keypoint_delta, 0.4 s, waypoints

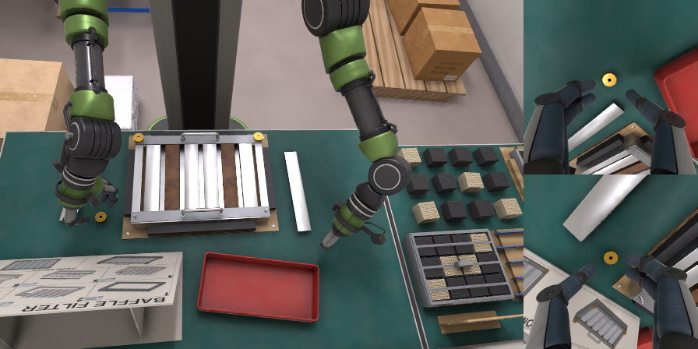R -267 826 303, 1 100 0, 62 0 78, 41, tips 0 -29 146, 12 29 146, -12 29 147. L 290 821 269, 0 100 -1, -68 0 -73, 42, tips 0 30 146, 12 -29 147, -12 -29 147. Base. Camera 877, 12 88 45, 99 -14 0

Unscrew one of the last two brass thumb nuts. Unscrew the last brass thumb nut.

R511472529473501546528501453t500499500i500499500m500499500 L471477542484501558513501447t500500500i500501500m500500500 B500500500
